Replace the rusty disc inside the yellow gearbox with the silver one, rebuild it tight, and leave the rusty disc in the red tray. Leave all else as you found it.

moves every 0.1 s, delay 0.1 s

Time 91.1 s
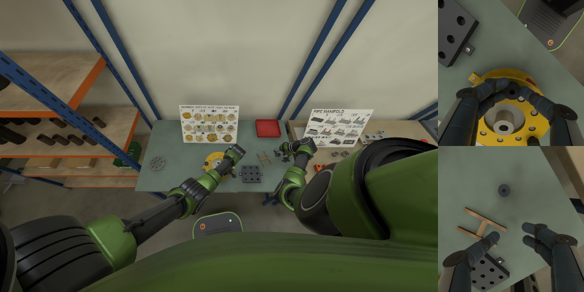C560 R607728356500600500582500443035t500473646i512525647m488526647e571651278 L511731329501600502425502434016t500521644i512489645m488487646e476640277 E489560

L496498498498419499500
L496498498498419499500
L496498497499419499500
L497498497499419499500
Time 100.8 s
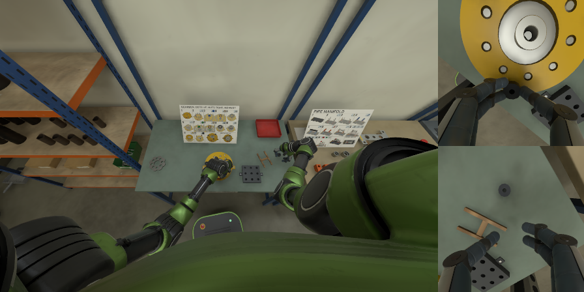C560 R607728356500600500582500443035t500473646i512525647m488526647e571651278 L511731329500600500577500564016t500521643i512487646m488487646e452656246 E489560

R493498498 L500494499i500519491
R484498498 L499487499
R467498496500501500500 L492480498500500500500
R450498495 L481476498500499500500
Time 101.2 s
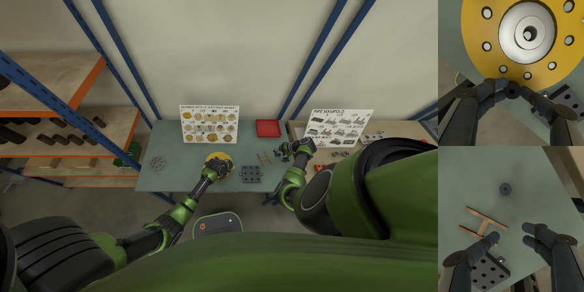C560 R606728356500600500582500443035t500473646i512525647m488526647e570652278 L511729329500600500577500564017t500521643i512487646m488487646e452656246 E489560

R434497493500502500500 L462480497500498500500
R424496493 L443488497499496501500
R419496492500502501500 L430495497499496501500
R417496492501502501500 L423501496499495501500
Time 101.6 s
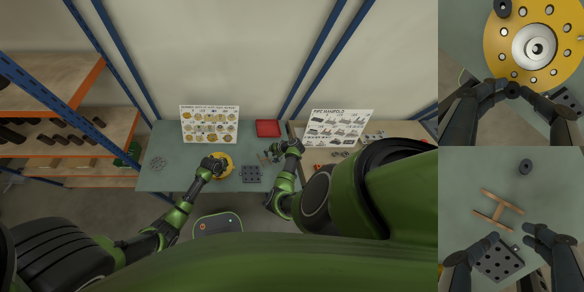C560 R584727355501600500581499441035t500473646i512525647m488526647e559656267 L498723329500600500575500566017t500521643i512487646m488487646e446657239 E489560

R417497492501502501500 L420503495499495501500t500476490i500521490m500522490
R418497492501502501500 L420505495500495501500t500473488i500524488m500524488
R418496492500502501500 L420504496500495501500t500470485i500526486m500527486
R418496492500502501500 L420505496500495501500
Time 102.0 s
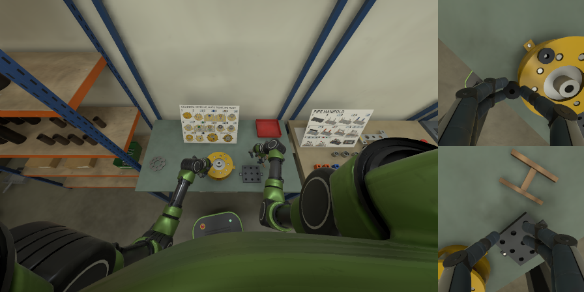C560 R561726353501600500580499439035t500473646i512525647m488526647e555656260 L477724328500600499572501570017t500521643i512487646m488487646e444657233 E489560

R417496493500502501500 L419505496499495501500
R417497493500502501500 L419505496499495502500
R417497493501502501500 L419505496499495502500
R417497493501502501500 L419505496499495502500
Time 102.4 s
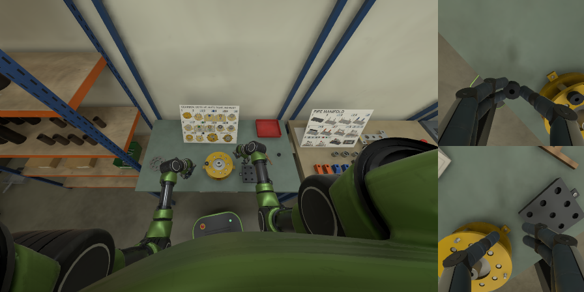C560 R535725351501600499578499438035t500473646i512525647m488526647e553657255 L451725327499600498568502574016t500521643i512488646m488487646e445657230 E489560

R417496493501502501500 L419505496499495501500
R417496493500502501500 L418505496499495501500
R419496493500502501500 L419506496499495501500
R422497493500502501500 L419508497499495502500
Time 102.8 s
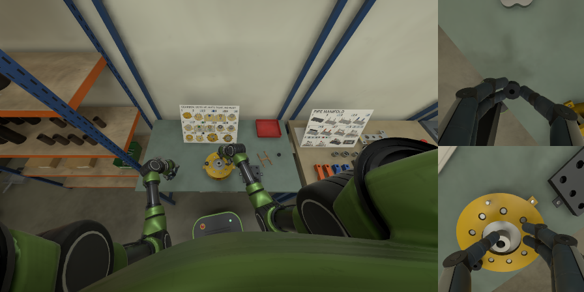C560 R508725350501600500577499436035t500473646i512525647m488526647e551657258 L425727326499600497563503577016t500521643i512488646m488487646e444657235 E489560

R433497494 L422516497499495502500
R448497495 L425526497499495502500
R467498496500501501500 L438536496
R483499497 L455544497500497501500
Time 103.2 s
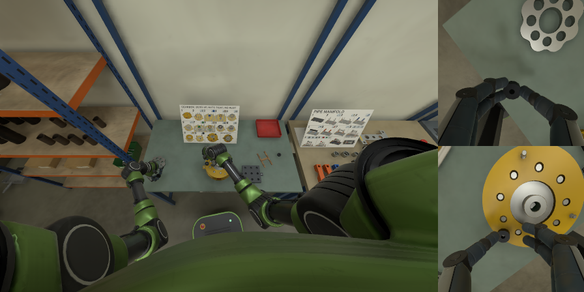C560 R484724348500600500575500434035t500473646i512525647m488526647e545655266 L397734326498600496558504581016t500521643i512488646m488487646e435655247 E489560

L474543498
L488535498t500472487i500525487m500526487
R501499499 L496522499t500486495i500513495m500513495
L500511499500500501500t500501500i500500501m500500501
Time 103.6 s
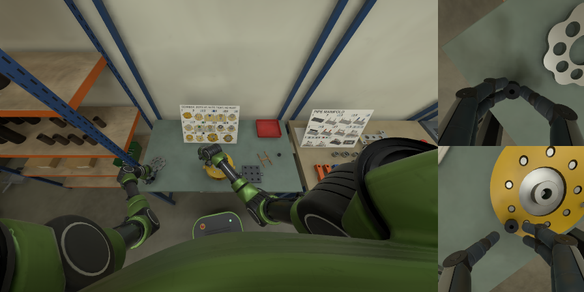C560 R481724347500600500575500434035t500473646i512525647m488526647e545655266 L388746325498600496557504582016t500521643i512488646m488487646e430654252 E489560

Lt500502500i500498500m500498500
L501501499t500502500i500497500m500497500
Lt500503500i500497499m500497499
Li500497500m500497500
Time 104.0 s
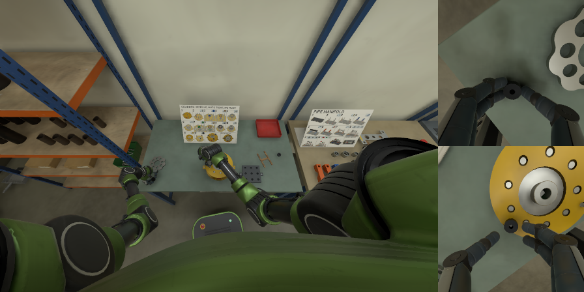C560 R481724348500600500575500434035t500473646i512525647m488526647e544655267 L387749325498600496557504582022t500524643i512485646m488484646e428653254 E489560

Lt500503500
Lt500503500
Li500499500m500499500
Lt500503501
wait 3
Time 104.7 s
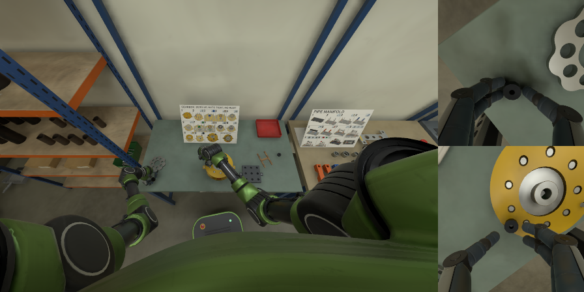C560 R481724348500600500575500434035t500473646i512525647m488526647e544655267 L387749325498600496557504582028t500527643i512482646m488481646e428653254 E489560

hold
R502500500
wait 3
R502507499 L501490499
R503515499 L501481499t500506501i500493500m500493500
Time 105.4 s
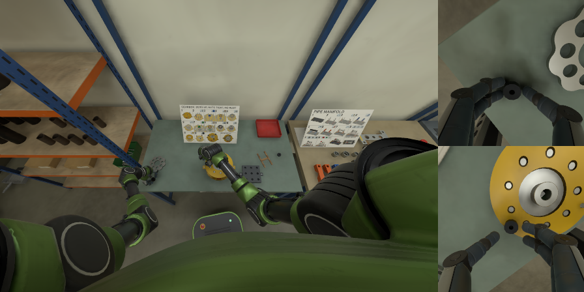C560 R481724348500600500575500434035t500473646i512525647m488526647e544655267 L387749325498600496557504582028t500527644i512482646m488481646e428653254 E489560

R503520499501501500500 L501474500t500509501i500487500m500487500
R502520499 L501475499t500506501i500487500
R501514499 L501482499t500501501
R501508499
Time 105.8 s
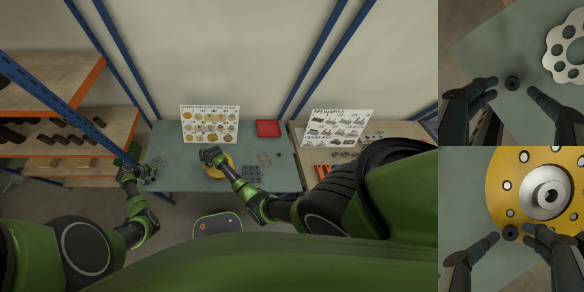C560 R482730348500600500575500433035t500473646i512525647m488526647e544655267 L387742325498600496557504582047t500534645i512471646m488470646e430654251 E489560

hold
Rt500505500i500496500m500496500
Ri500495500m500495500
Rt500505500i500495500m500495500
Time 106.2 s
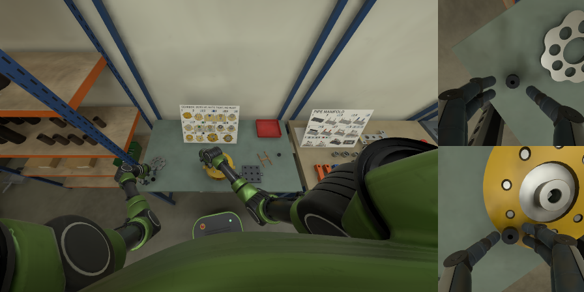C560 R482731348500600500574500433032t500475646i512524647m488524647e544655267 L387740325498600496557505582047t500533645i512468646m488469646e431654250 E489560

Rt500505500i500495500m500495500
Rt500501500i500495500m500495500 Lt500501500
Ri500495500m500495500
Rt500500499i500495500m500495500
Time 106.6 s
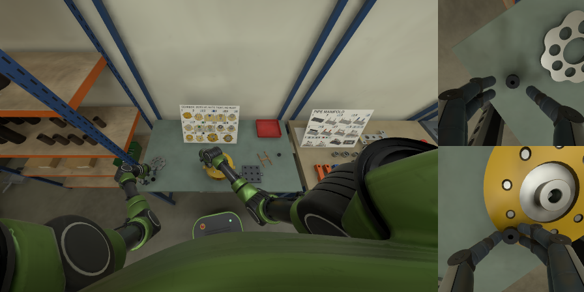C560 R482731348500600500574500433022t500478646i512517647m488517647e544655267 L387740325498600496557505582048t500533645i512468646m488468646e431654250 E489560

Ri500495500m500495500
Ri500495500m500499500
Rt500514495i500491496m500491496
Rt500528488i500482491m500481491
Rt500537480i500474486m500473486
Rt500535481
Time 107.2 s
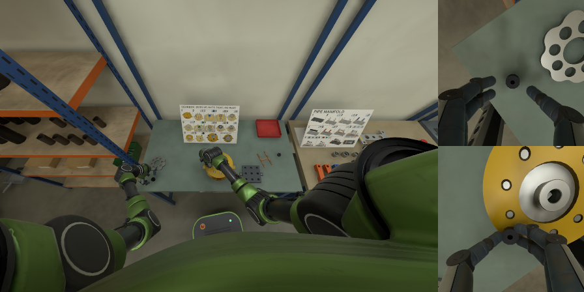C560 R482732348500600500574500433017t500480645i512514646m488514646e544655267 L387740325498600496557505582048t500533645i512468646m488468646e431654250 E489560

hold
Rt500533482
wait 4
L503498499
hold
hold
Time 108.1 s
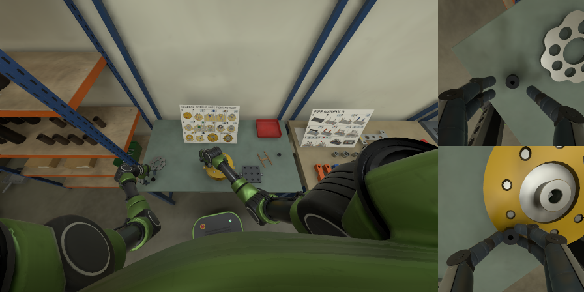C560 R482732348500600500574500433017t500480644i512513646m488514646e544655267 L387740325498600496557505582048t500533645i512468646m488468646e431654250 E489560

hold
hold
R501498499500482500500
R501498499500464500500
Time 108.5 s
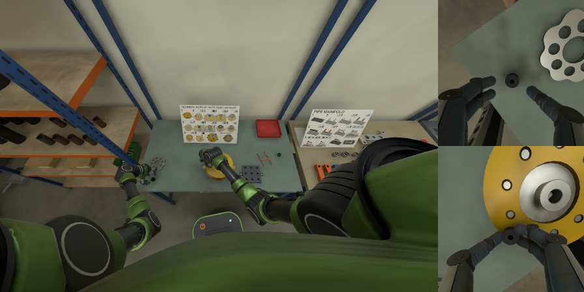C560 R482732348500600500577500436017t500480644i512513646m488514646e544655267 L388740325498600496557505582048t500533645i512468646m488468646e432654250 E489560

R501499499500448500500
R502499499500436500500
R501499499500427501500
R501498499499421501500
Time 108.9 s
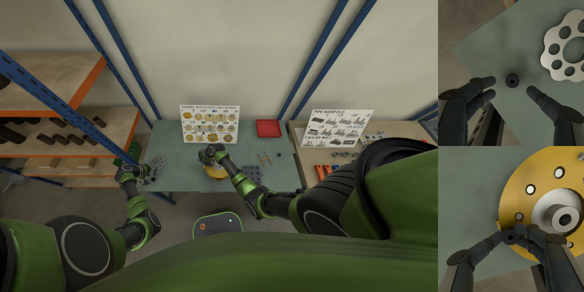C560 R482732348502600500599498484017t500480644i512513646m488514646e543654272 L388740325498600496557505582048t500533645i512468646m488468646e432654250 E489560

R501498499499419502500
R502498499498419502500 L502499500
R502498499498419501500
R502498499498419500500
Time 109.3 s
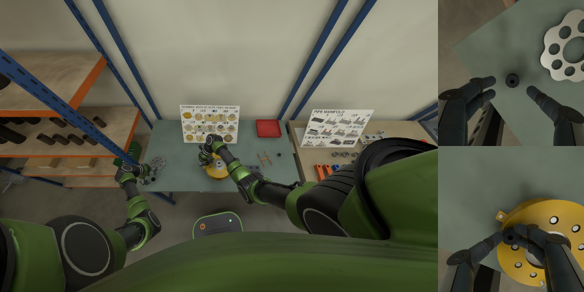C560 R482732348501600502575498566017t500480644i512513646m488514646e536649285 L388740325498600496557505582048t500533645i512468646m488468646e432654250 E489560

R502498499499419500500
R502498499498419500500
R502498499498419499500
R502498499499419499500
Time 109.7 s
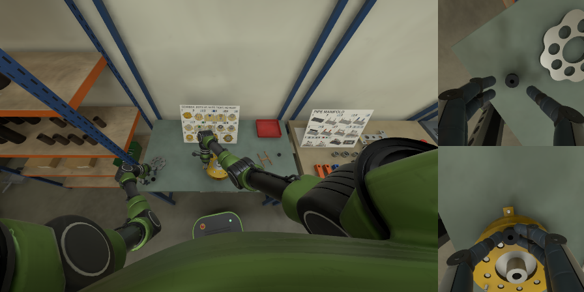C560 R481732348499600501484499599017t500480644i512513646m488514646e523639300 L388740325498600496557505582048t500533645i512468646m488468646e432654250 E489560

R502498499499419499500
R502498499500419499500
R502498500500419498500
R502498500501419498500
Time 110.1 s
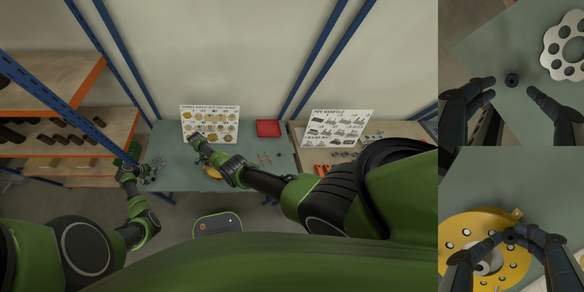C560 R481732348498600500413498549016t500480644i512513646m488514646e518638296 L388740325498600496557505582048t500533645i512468646m488468646e432654250 E489560

R502498500501419498500
R502498500501419499500
R502498500501419499500
R502498500501419499500
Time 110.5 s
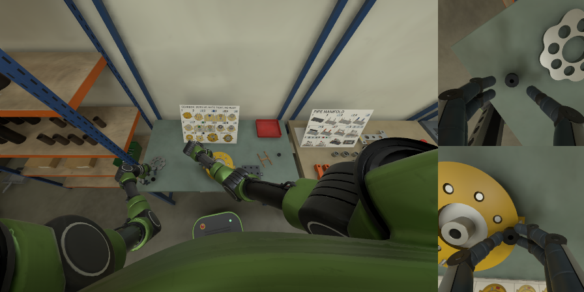C560 R481732348499600499404498473016t500480644i512513646m488514646e521644287 L388740325498600496557505582048t500533645i512468646m488468646e432654250 E489560

R502498500502419499500
R501498500502419500500
R501498499502421500500
R501498500502426500500
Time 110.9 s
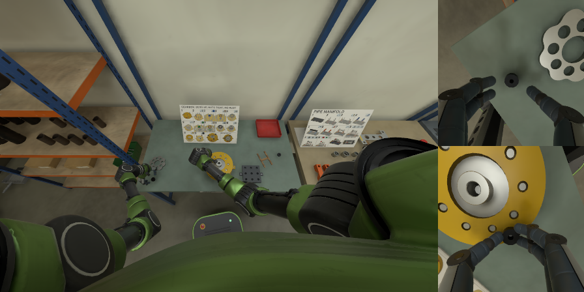C560 R481731347500600498472498404016t500480644i512513646m488514646e535653272 L388740325498600496557505582048t500533645i512468646m488468646e431654250 E489560

R501498499502432501500t500531484
R501498500502446501500t500516494i500488495m500487495
R501498499502463501500t500499500i500500501m500500501
R501498499501479501500t500498500i500502500m500502500
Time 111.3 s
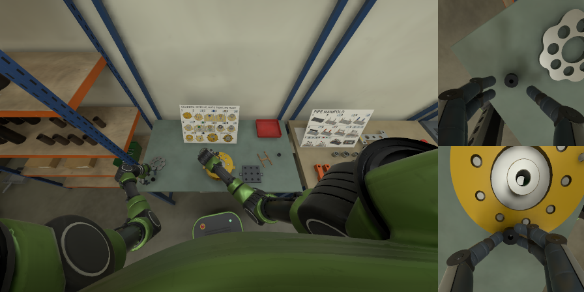C560 R481731347501600499532499405018t500480644i512514646m488515646e541655267 L388740325498600496557505582048t500533645i512468646m488468646e431654250 E489560

R501499499t500497500i500502500m500502500
Rt500497500i500503499m500503499
Rt500495500i500509499m500509499
Rt500495501i500510500m500510500
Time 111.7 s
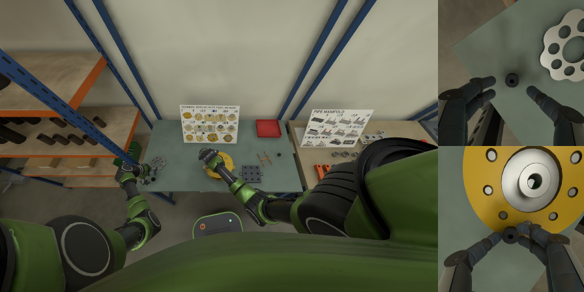C560 R482731348500600500544500410027t500475645i512519646m488519646e543655267 L388740325498600496557505582048t500533645i512468646m488468646e431654250 E489560

Rt500498500i500507500m500507500
R501499499500504500500
R501499499500519500500t500501500
R501498499500536500500
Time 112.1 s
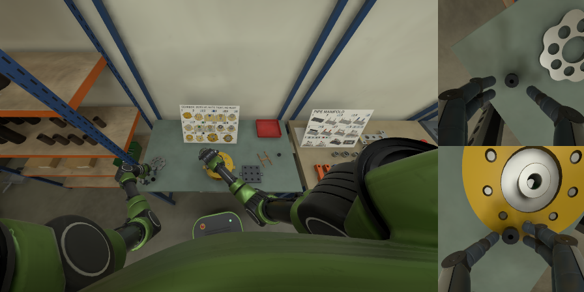C560 R482731348500600500542500409036t500473645i512525646m488526646e543655267 L388740325498600496557505582048t500533645i512468646m488468646e431654250 E489560

R500497499500552500500
R500497500501564500500
R500497501501573499500
R500497501501578499500
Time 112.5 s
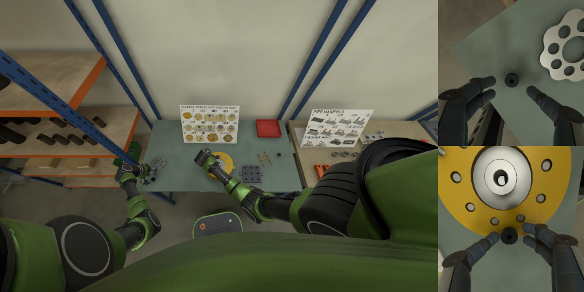C560 R482731347499600499476498403035t500473645i512525646m488526646e537654271 L388740325498600496557505582048t500533645i512468646m488468646e431654250 E489560

R499497501501580499500
R500497501501580499500
R501498500500580498500
R502498500499581498500
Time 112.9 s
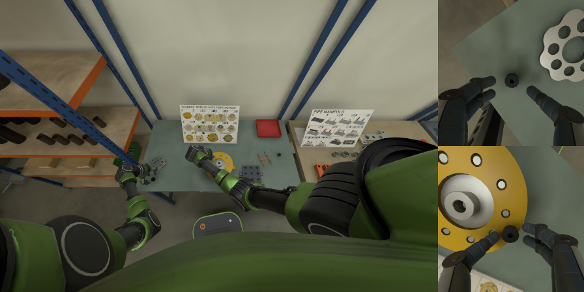C560 R481731348498600500415499448035t500473645i512525646m488526646e528649279 L388740325498600496557505582048t500533645i512468646m488468646e432654250 E489560

R502498500499581499500
R503497499499581499500
R503498499498580499500
R503498498498580500500
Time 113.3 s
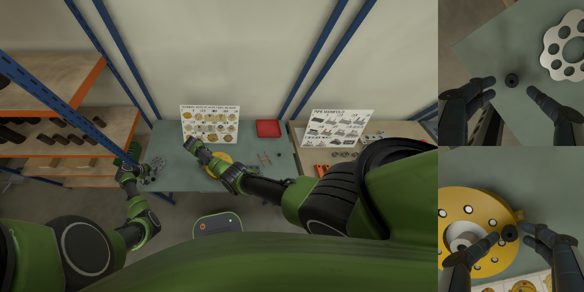C560 R481731348499600502406499534035t500473645i512525646m488526646e519641292 L388740325498600496557505582048t500533645i512468646m488468646e432654250 E489560

R502498498498581501500
R502498498498581501500
R502498498498581501500
R502498498499581501500
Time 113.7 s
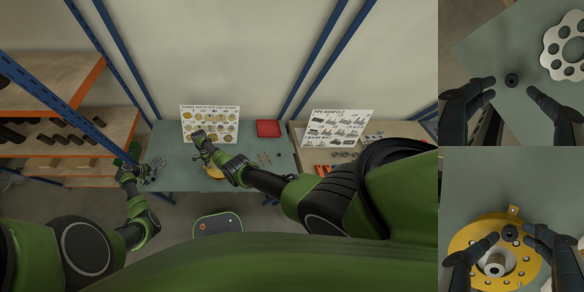C560 R482730348501600502468498595035t500473645i512525646m488526646e520638299 L388740325498600496557505582048t500533645i512468646m488468646e432654250 E489560

R502499497499581502500
R501499498499581502500
R501499497499581503500
R500498498500581503500
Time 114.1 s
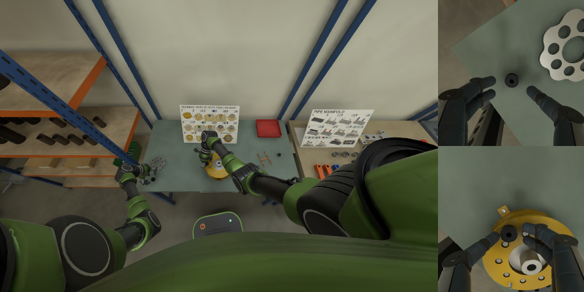C560 R482730348502600501554498584035t500473645i512525646m488526646e530645293 L388740325498600496557505582048t500533645i512468646m488468646e431654250 E489560

R500499497500581502500
R500499498501581502500
R499500498501579502500
R499501499502574503500
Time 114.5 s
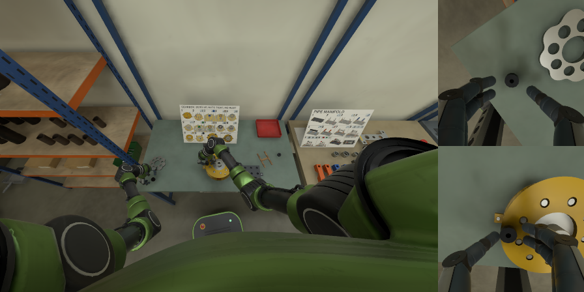C560 R482731348503600499599497511035t500473645i512525646m488526646e539652279 L388740325498600496557505582048t500533645i512468646m488468646e431654250 E489560

R499501499502568503500t500499500i500499500m500499500
R498500500503553503500i500496500m500496500
R498499500502536502500
R499499500502520501500i500496500m500496500
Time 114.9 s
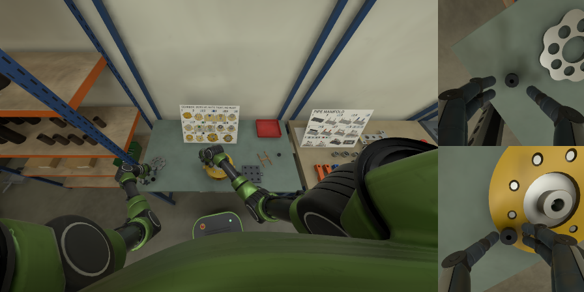C560 R482731348501600499582499443034t500473645i512524646m488524646e543655269 L388740325498600496557505582048t500533645i512468646m488468646e431654250 E489560

R500499499i500496500m500496500
Ri500496500m500496500
Ri500496500m500496500
Ri500496500m500496500
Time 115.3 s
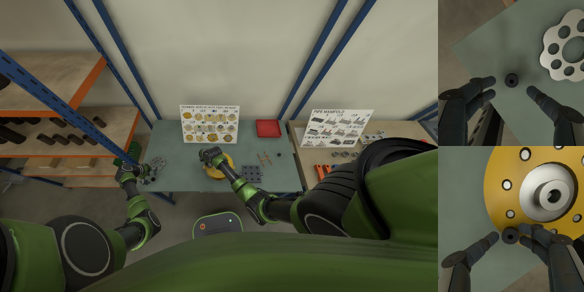C560 R482731348500600500575500433029t500472645i512519646m488519646e544655267 L388740325498600496557505582048t500533645i512468646m488468646e431654250 E489560

Ri500496500m500496500
Ri500496500m500496500
Ri500496500m500496500
Rt500501500i500499500m500499500
Rt500512497i500492497m500493497
Rt500524491i500483493m500483493
Rt500533483i500474487m500475487
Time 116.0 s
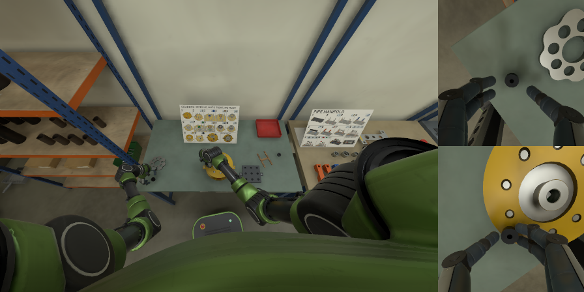C560 R482731348500600500575500434020t500477644i512514646m488514646e544655267 L388740325498600496557505582048t500533645i512468646m488468646e431654250 E489560

Ri500475487m500475487
Rt500530485i500473487m500473487
Ri500473486
hold
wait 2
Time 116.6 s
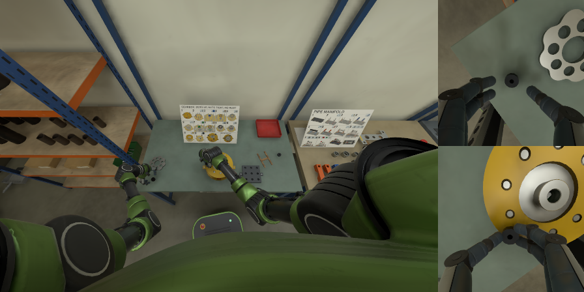C560 R482731348501600500575499434017t500480643i512513646m488513646e544655267 L388740325498600496557505582048t500533645i512468646m488468646e431654250 E489560

hold
hold
R500498500
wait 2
R501498500500482501500
R501498500500465501500
R501498500500448501500
R501498500500436501500
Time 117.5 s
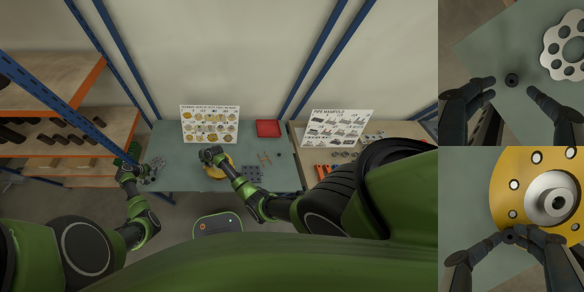C560 R482731348501600499587499451017t500479643i512513646m488513646e543655269 L388740325498600496557505582048t500533645i512468646m488468646e431654250 E489560

R500498500500427501500
R500498500500422502500
R500498500500420502500
R500498499499419502500
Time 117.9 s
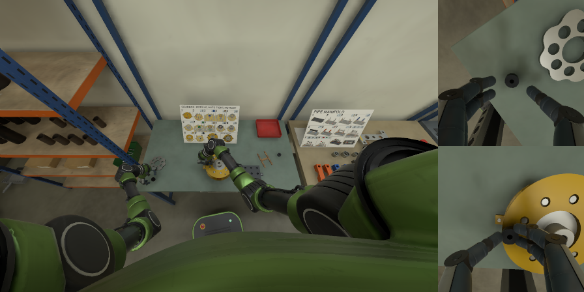C560 R482731348502600501596498527017t500479643i512512646m488513646e540652278 L388740325498600496557505582048t500533645i512468646m488468646e431654250 E489560

R500498499498419501500
R500498499498419500500
R501498499498419500500
R501497498498419500500
